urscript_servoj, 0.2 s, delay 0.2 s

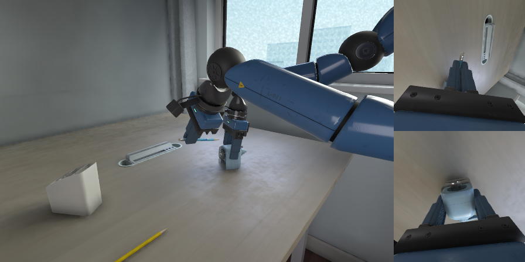R joints -22 41 37 5 -72 141, 627 20 56, 7 12 -99, 86 -51 0, 56. L joints 6 7 104 10 -74 -114, 601 230 168, 60 -11 -79, 75 -27 60, 5. Torso joints 712. Camera 195 600 355, 69 -66 -29, -70 -72 -1
servoj([-0.3773, 0.7220, 0.6446, 0.0857, -1.2585, 2.4570]) # right
rq_move(103) # right
servoj([0.1010, 0.1168, 1.8090, 0.1789, -1.2980, -1.9818]) # left
rq_move(240) # left
set_torso([0.712])

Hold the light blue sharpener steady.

servoj([-0.3790, 0.6994, 0.7158, 0.0842, -1.3067, 2.4631]) # right
rq_move(129) # right
servoj([0.1009, 0.1163, 1.8105, 0.1785, -1.2991, -1.9816]) # left
rq_move(255) # left
